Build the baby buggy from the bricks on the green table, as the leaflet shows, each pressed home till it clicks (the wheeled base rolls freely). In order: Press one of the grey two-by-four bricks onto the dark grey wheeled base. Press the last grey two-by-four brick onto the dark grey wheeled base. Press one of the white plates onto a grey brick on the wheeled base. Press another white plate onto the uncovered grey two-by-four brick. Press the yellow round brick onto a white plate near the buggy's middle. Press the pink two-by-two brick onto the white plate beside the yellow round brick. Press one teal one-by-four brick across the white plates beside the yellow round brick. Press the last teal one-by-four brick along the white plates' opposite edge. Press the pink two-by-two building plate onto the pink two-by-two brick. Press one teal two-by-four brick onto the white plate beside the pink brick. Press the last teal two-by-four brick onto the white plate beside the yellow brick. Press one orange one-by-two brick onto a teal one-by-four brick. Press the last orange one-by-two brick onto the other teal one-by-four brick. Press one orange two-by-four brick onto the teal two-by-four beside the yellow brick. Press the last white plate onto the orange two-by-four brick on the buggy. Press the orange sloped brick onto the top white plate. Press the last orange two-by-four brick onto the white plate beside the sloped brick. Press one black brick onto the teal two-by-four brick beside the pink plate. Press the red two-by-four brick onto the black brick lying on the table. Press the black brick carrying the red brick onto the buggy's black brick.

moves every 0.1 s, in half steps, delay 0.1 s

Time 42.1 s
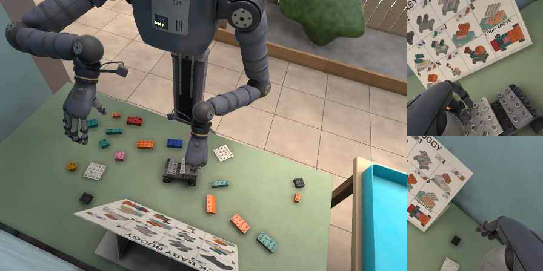C554 R430650367500600500472500404096t515488623i521606624m504606625r487607622l472604602e368620429 L505700364493600502510499599036t515488612i515419612m506455563r490457556l478458551e570665440

L500510500
L500512500
L500508500
hold
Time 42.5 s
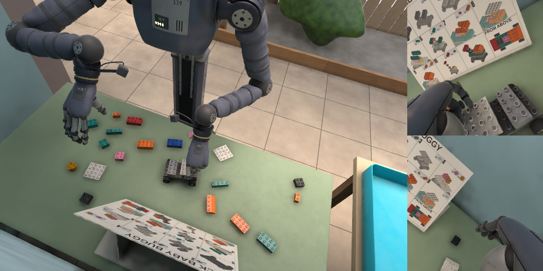C554 R430650367500600500472500404096t515488623i521606624m504606625r487607622l472604602e368620429 L505702363491600502510499599036t515488612i515419612m506455563r490457556l478458551e571664441

hold
hold
hold
L500510500
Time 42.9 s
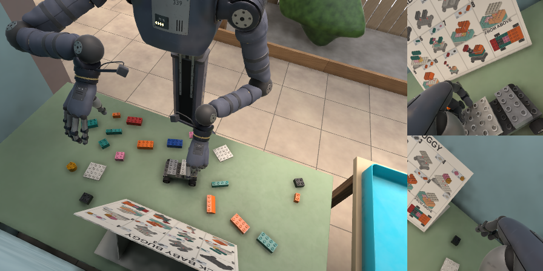C554 R430650367500600500472500404096t515488623i521606624m504606625r487607622l472604602e368620429 L505702363491600502510499599036t515488612i515419612m506455563r490457556l478458551e571664441

L500514500
L500520502
L502522502
L502526502
